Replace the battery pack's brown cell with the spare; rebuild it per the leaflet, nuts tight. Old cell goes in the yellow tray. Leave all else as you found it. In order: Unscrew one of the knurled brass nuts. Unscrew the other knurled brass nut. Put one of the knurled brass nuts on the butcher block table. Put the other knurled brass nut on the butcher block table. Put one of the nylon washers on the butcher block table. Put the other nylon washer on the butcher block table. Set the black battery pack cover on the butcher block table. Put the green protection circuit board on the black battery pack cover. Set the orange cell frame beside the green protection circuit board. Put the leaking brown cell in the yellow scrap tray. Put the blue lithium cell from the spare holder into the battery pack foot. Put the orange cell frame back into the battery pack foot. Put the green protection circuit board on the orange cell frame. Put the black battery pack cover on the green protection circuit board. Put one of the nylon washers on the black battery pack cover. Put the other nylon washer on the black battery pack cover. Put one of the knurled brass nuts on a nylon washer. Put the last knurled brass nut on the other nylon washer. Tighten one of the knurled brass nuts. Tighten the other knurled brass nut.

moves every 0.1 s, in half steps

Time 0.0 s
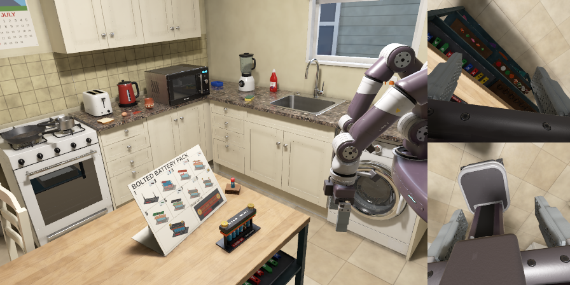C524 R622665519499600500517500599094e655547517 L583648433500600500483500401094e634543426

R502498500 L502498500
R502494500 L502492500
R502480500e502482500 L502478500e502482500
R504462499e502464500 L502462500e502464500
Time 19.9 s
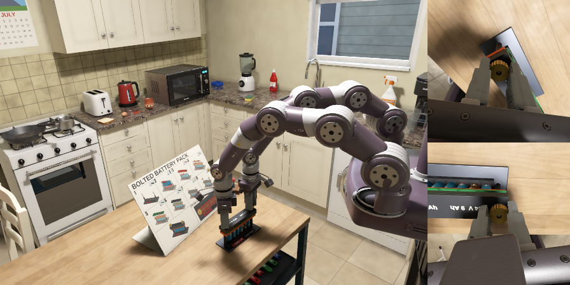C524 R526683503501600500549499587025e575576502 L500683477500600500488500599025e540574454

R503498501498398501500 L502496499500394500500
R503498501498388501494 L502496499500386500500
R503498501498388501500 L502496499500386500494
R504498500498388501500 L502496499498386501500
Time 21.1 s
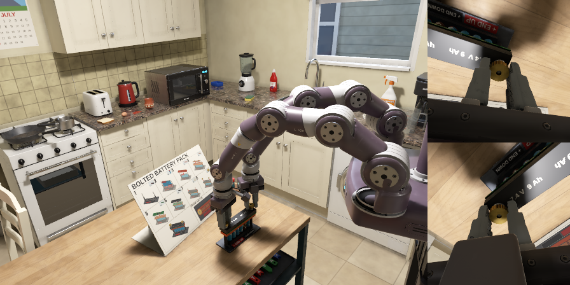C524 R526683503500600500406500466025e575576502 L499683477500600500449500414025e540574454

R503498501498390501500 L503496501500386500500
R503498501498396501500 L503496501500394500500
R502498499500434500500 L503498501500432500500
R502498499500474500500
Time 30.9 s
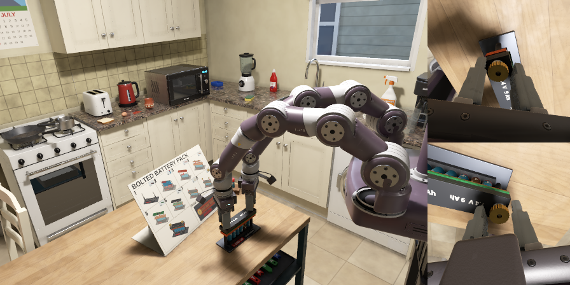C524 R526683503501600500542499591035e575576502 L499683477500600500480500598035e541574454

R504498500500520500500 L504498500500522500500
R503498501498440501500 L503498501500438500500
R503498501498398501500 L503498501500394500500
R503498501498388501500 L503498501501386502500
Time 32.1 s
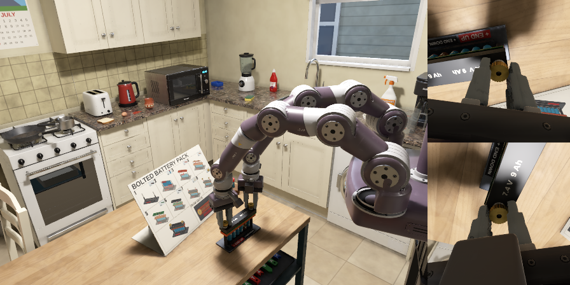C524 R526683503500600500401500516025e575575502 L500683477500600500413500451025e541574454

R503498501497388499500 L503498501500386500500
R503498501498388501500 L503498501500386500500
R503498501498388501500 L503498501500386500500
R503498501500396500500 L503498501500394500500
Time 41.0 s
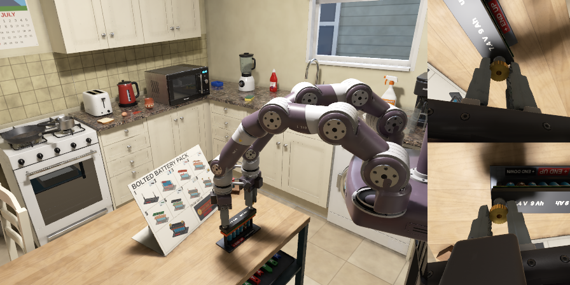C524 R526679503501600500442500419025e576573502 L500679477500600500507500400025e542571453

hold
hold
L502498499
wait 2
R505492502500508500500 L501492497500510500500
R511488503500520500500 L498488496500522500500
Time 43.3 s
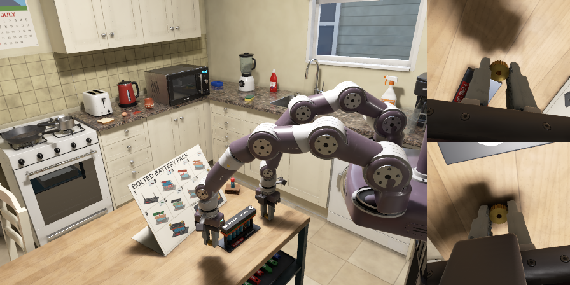C524 R546708516501600500430500572025e575588512 L486696464501600500416500553025e532590446

L493564490499550503500
L497552495499522503500
L500534500
R503500501500500500500 L503516501
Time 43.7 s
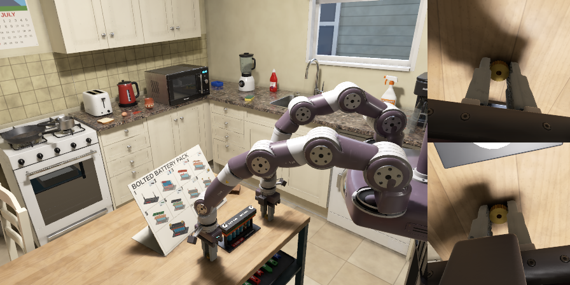C524 R545708516500600500430500572025e575588512 L485708462500600500430500572025e531601445

L503504501
L503500501500500500500
hold
hold
L503498501
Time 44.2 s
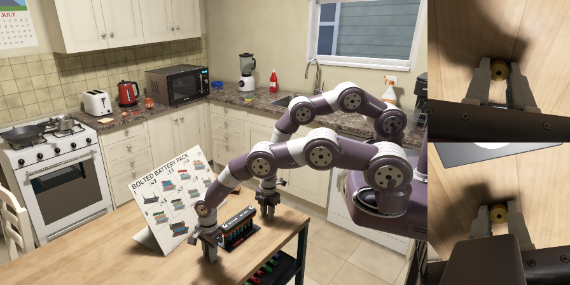C524 R545708516500600500430500572025e575588512 L485708462500600500430500572025e531602445

R503498501500500500512 L503498501500502500512
hold
L504498500500500500500
R502498499 L504496498
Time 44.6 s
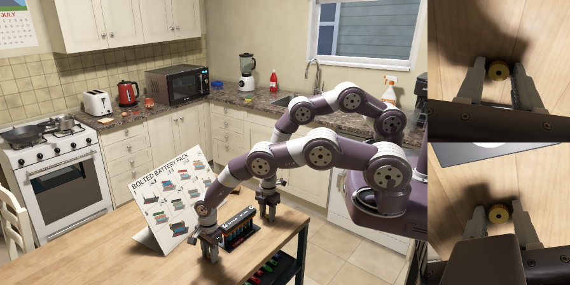C524 R545708516500600500431500572037e575588512 L485708462500600500431500572037e531602445

hold
hold
L503498501
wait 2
R503474501 L503474501
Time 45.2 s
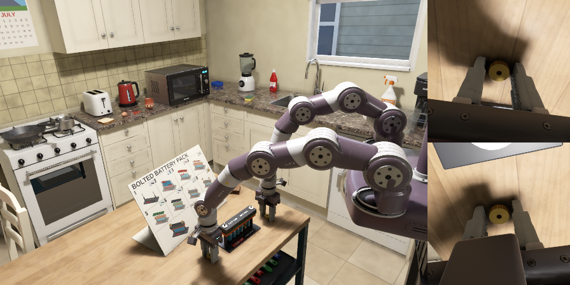C524 R545708516500600500430500572037e575588512 L485708462500600500431500572037e531602445

R499448498500500500497 L505450502500500500497
R484426486 L517430516
R468418474 L533420528
R458412470 L539414536
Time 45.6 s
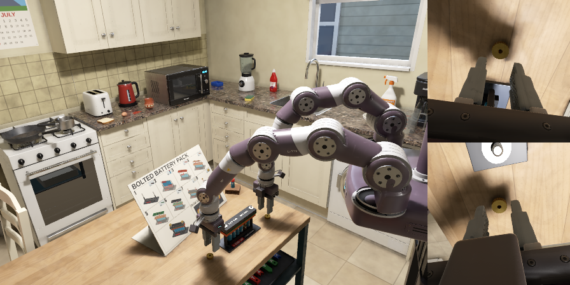C524 R542694513500600501431500572034e577577509 L488696465499600500431499572034e533588447

R455414469500500500497 L540414538500500500497
R452426469 L540424538
R453444466 L539442536
R457468468 L535462533
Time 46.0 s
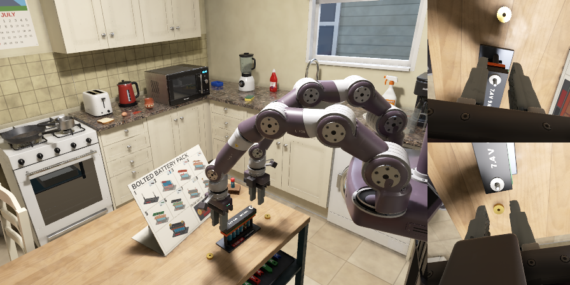C524 R531679506500600501431499572031e578570504 L496680473499600500431499572031e540573451

R464488474 L530480527
R478498484 L517492516
hold
R502498499
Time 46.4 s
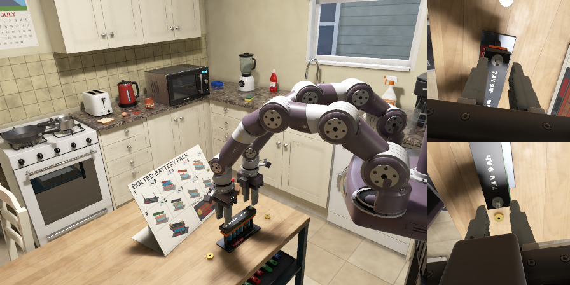C524 R526678503500600501431500572031e576572502 L499678477499600500431499572031e542570453

L504498500
R504500500 L504500500
R504514500 L504512500
R504526498 L504524500
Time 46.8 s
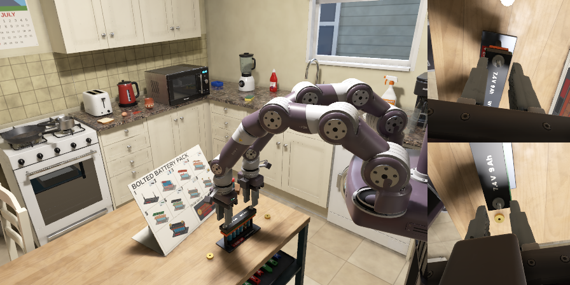C524 R526680502500600501431500572031e576572502 L500680477500600500431500572031e542571453

R504530498 L502528499
R502526499498500501500 L502524499500500500500
R504520500 L504518498
R503510501 L504510500500500500500
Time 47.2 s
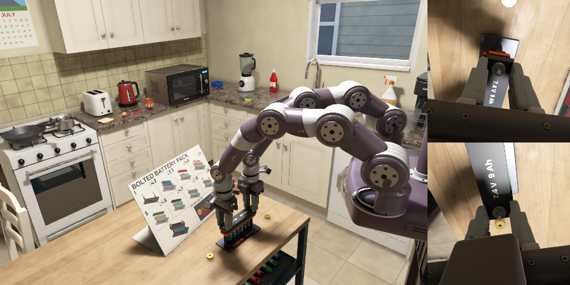C524 R526685502500600500431500572031e574577502 L500685476500600500431500572031e541575454

R503504501 L503504501
hold
hold
R503502501500500500481 L501500502500500500481
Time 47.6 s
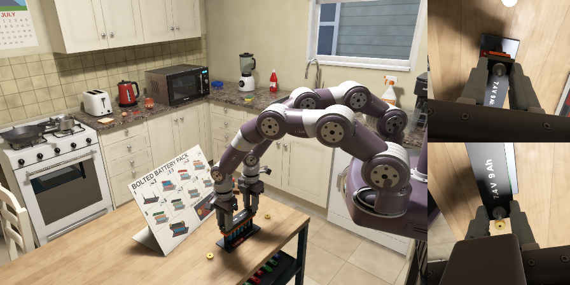C524 R526685502500600500431500572031e574577502 L500685476500600500431500572031e540576454

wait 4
R503500501500500500494 L502498499500500500494
hold
hold
hold
R504474500 L504472500
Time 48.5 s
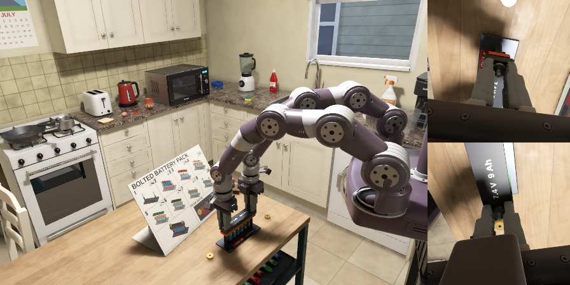C524 R526685502500600500431500572017e574577502 L500685477500600500431500572017e540576454

R504450503 L503450496
R511454521 L498458474
R521482545 L493488447
R528520562 L488526434
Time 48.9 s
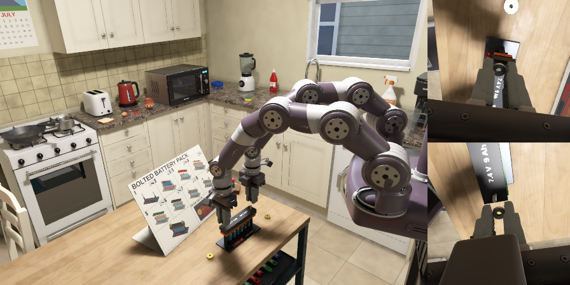C524 R528678507499600500431500572017e577571505 L499679471500600500431500572017e541570450

R527550569 L486556433
R528576567 L486578433
R524586560 L487586432
R523584549 L491580439
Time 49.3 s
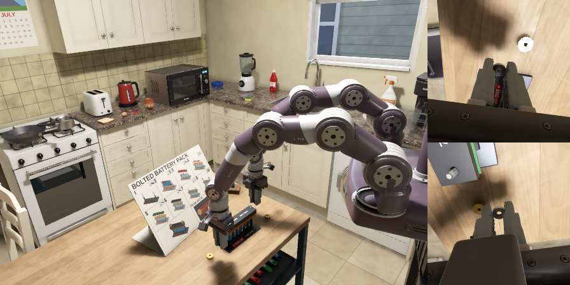C524 R533692521500600499431501572017e575580514 L495694457501600500431501572017e535581443

R520576539 L495568451
R515564524 L497556472
R507550510 L501546488
R502532504 L501530497
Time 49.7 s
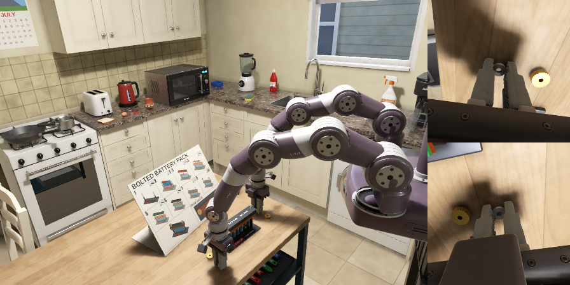C524 R536707526500600500431500572017e574592518 L494707450501600500431500572017e532592439

R503516501 L502516499
R502504499500500500500
L503500501
hold
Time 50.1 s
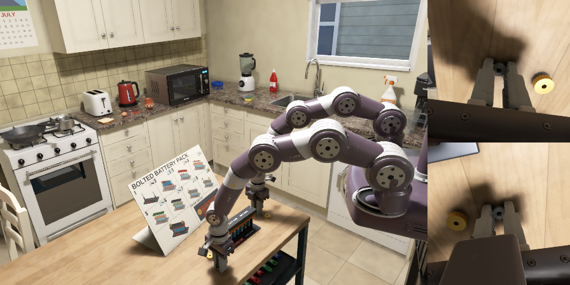C524 R536708526500600500431500572017e574594518 L494709450500600500431500572017e531594439

hold
hold
R504498498499500498512 L503498501500500500512
hold
hold
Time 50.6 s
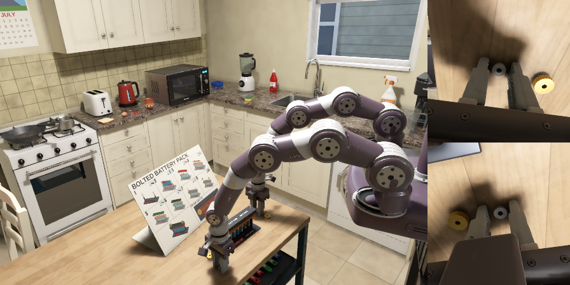C524 R536708526500600500431500572029e574594518 L494709450500600500431500572029e532594439

hold
hold
hold
R501474502 L501472502
R499448498501500502505 L501442502
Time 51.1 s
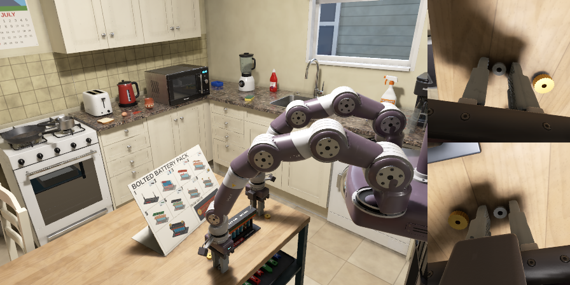C524 R536707526500600500431501572029e574592518 L494707450500600500431500572029e532592439

R492426480 L503412501
R484414461500500500503 L504394498
R477408451 L504386498
R475410448499500498505 L502392499
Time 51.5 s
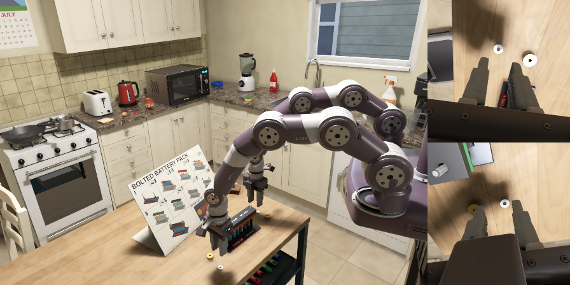C524 R532690520499600500431499572037e576578513 L494687450499600500431499572029e535574438

R474426446 L501412502
R470444441500500500507 L501436502
R465474433 L503464501
R461498425500502500503
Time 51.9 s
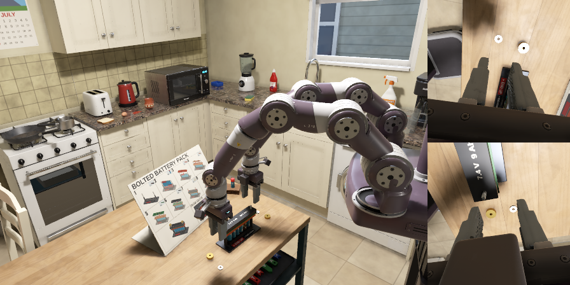C524 R526678507500600501431499572049e576572505 L494673450500600500431500572029e539564437

R468514433
R477516451
R490512476
hold
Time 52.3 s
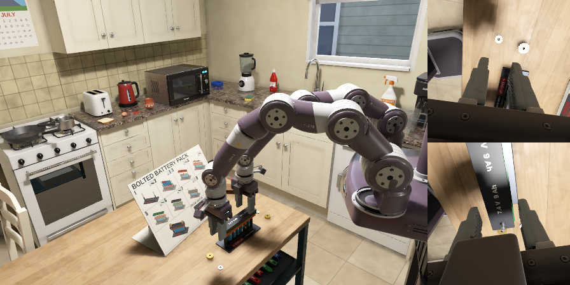C524 R520681496500600501431500573052e573579499 L494673450500600500431500572029e539564437

hold
hold
R502512499
R502524499498498501500
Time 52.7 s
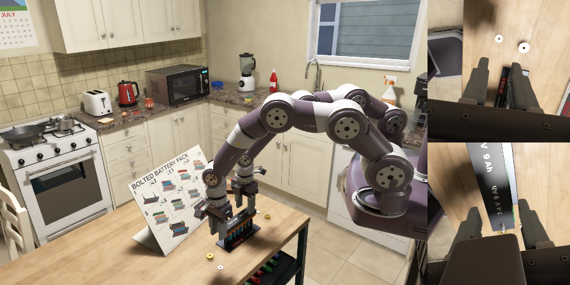C524 R520682496500600500431500573052e573580499 L494673450500600500431500572029e539564437

R504528500
R505526502500500500500
R503516501
R503506501
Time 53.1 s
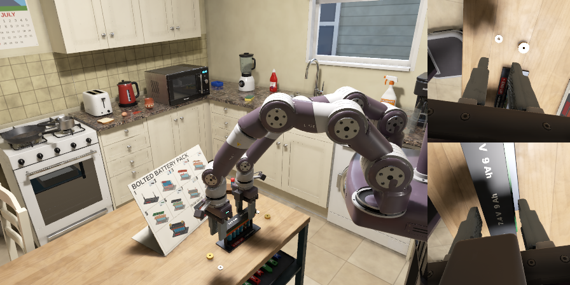C524 R520688496500600500431500572052e572584499 L494673450500600500431500572029e539564437

R503500501
R503500501500500500480
R503498501
hold
